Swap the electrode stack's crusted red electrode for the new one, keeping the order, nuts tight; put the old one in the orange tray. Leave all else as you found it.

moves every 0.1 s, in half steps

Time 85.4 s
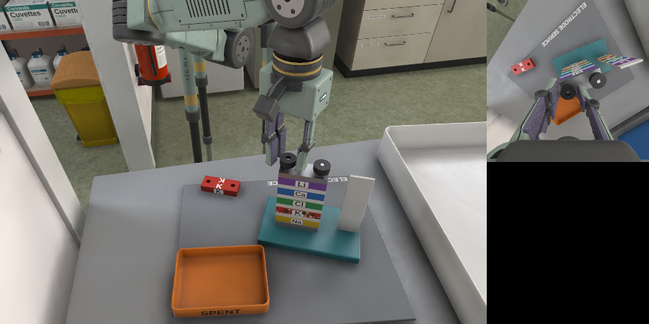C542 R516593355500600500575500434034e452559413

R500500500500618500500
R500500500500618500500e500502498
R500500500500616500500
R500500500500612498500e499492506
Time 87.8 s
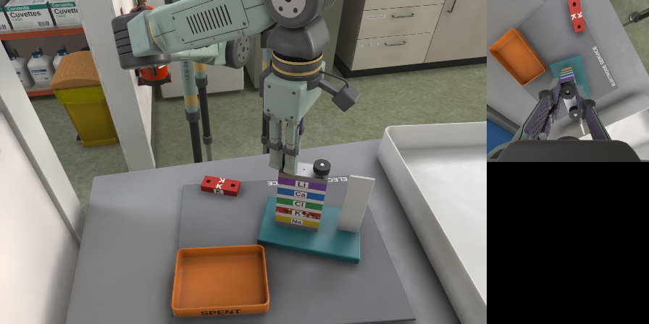C542 R516593355500600500542500591025e452568408

R500500502500384500500
R500500502500382500500e498502500
R500500502500384500500e498496502
R500500502500382500500
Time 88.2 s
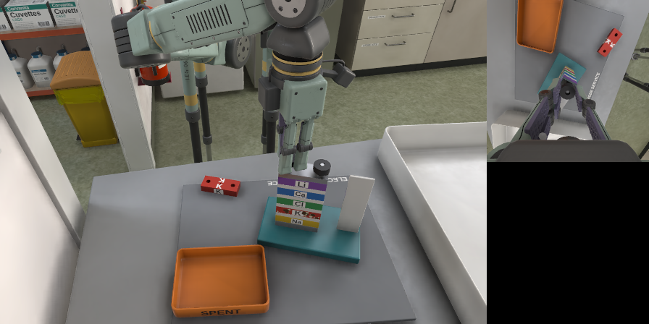C542 R516593355500600500461500592025e452568408

R500498500500384500500e500496502
R500498500500380500500
R500496500498382500500e500504498
R500494500500382500500e501492504
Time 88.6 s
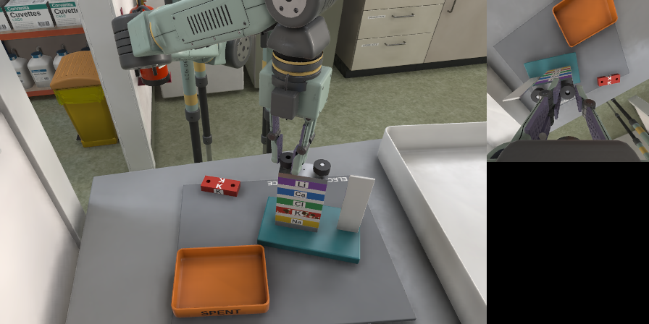C542 R516593355500600500410500544025e452569408

R500492500500382500500
R500492500498384500500
R500494500500382500500
R500498500500388500500
